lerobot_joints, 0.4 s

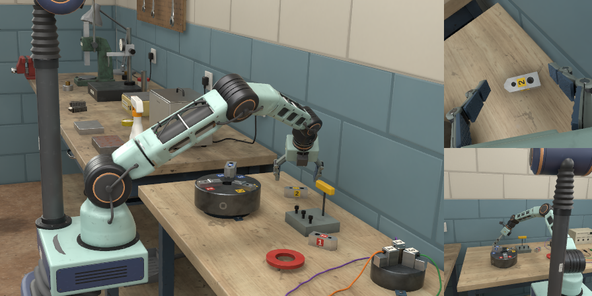R joints 8 55 38 69 1 40 -57, 703 290 71, 24 56 -79, 92 -40 0, 111. Torso joints 293. Base. Camera -259 -1382 690, 37 89 -27, 93 -38 3
{"j1.pos": 8.1, "j2.pos": 54.7, "j3.pos": 38.2, "j4.pos": 69.1, "j5.pos": 0.9, "j6.pos": 39.9, "j7.pos": -57.1, "grip.pos": 80, "t1.pos": 292.6, "forward.pos": 0.0, "left.pos": 0.0, "turn_left.pos": 0.0}

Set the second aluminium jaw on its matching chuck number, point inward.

{"j1.pos": 8.0, "j2.pos": 55.5, "j3.pos": 38.0, "j4.pos": 68.9, "j5.pos": 0.8, "j6.pos": 39.6, "j7.pos": -57.4, "grip.pos": 80, "t1.pos": 292.5, "forward.pos": 0.0, "left.pos": 0.0, "turn_left.pos": 0.0}
